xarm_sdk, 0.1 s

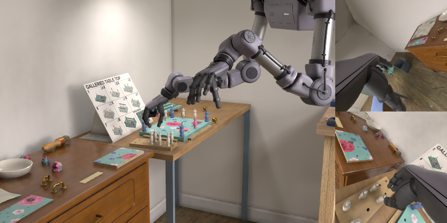R 521 -299 97, 0 0 -100, 99 -17 0, 24, tips 15 27 125, 22 67 125, 5 66 125, -11 40 66, -27 38 59. L 466 288 316, 12 34 -93, -88 -40 -26, 96, tips 15 12 123, 26 -105 124, 5 -106 125, -16 -106 122, -40 -102 103. Base. Camera 866 1571 604, -21 -95 -23, -98 22 -1
right.set_servo_cartesian([520.6, -299.3, 97.1, 179.9, -0.1, 80.5])
right.set_gripper_position(216)
right.move_thumb(14.7, 27.3, 124.6)
right.move_index(22.2, 66.9, 125.2)
right.move_middle(5.0, 66.4, 125.1)
right.move_ring(-11.3, 40.2, 66.2)
right.move_little(-27.1, 37.8, 59.0)
left.set_servo_cartesian([465.6, 287.9, 315.5, -164.6, 14.3, -61.5])
left.set_gripper_position(850)
left.move_thumb(15.0, 12.0, 123.1)
left.move_index(25.9, -105.4, 124.4)
left.move_middle(5.0, -106.2, 125.3)
left.move_ring(-16.1, -106.3, 121.7)
left.move_little(-39.7, -102.0, 103.2)
base.move(0.0, 0.0, 0.0)

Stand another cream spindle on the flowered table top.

right.set_servo_cartesian([518.7, -298.9, 87.1, 179.9, -0.1, 80.5])
right.set_gripper_position(215)
right.move_thumb(14.6, 27.4, 124.6)
right.move_index(22.7, 67.3, 125.2)
right.move_middle(5.0, 66.5, 125.1)
right.move_ring(-11.4, 40.2, 66.3)
right.move_little(-27.2, 38.1, 58.7)
base.move(0.0, -0.1, 0.0)
